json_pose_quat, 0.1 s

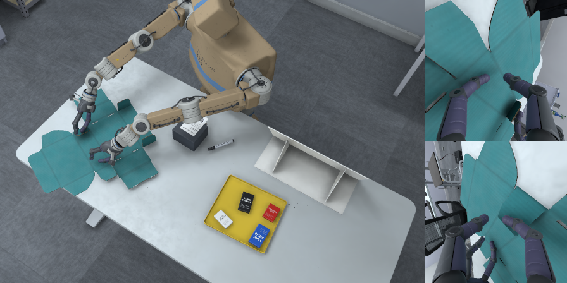R 721 -75 64, 59 32 -74, -65 -36 -67, 23, tips 0 -21 147, 0 19 146. L 717 73 28, 59 -32 -74, 65 -36 67, 24, tips 0 21 146, 0 -19 146. Base. Camera 850 1020 1602, -33 -41 -85, -83 55 5
{"right": {"position": [0.721, -0.075, 0.064], "rotation": [0.308, -0.803, 0.476, -0.182], "gripper": 0.023, "thumb": [0.000, -0.021, 0.147], "index": [0.000, 0.019, 0.146]}, "left": {"position": [0.717, 0.073, 0.028], "rotation": [0.308, 0.803, 0.477, 0.183], "gripper": 0.024, "thumb": [0.000, 0.021, 0.146], "index": [0.000, -0.019, 0.146]}, "base": [0.000, 0.000, 0.000]}

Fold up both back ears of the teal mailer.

{"right": {"position": [0.721, -0.062, 0.046], "rotation": [0.306, -0.801, 0.481, -0.184], "index": [0.000, 0.018, 0.146]}, "left": {"position": [0.717, 0.073, 0.024], "rotation": [0.308, 0.803, 0.478, 0.182], "gripper": 0.035, "index": [0.000, -0.030, 0.148]}}
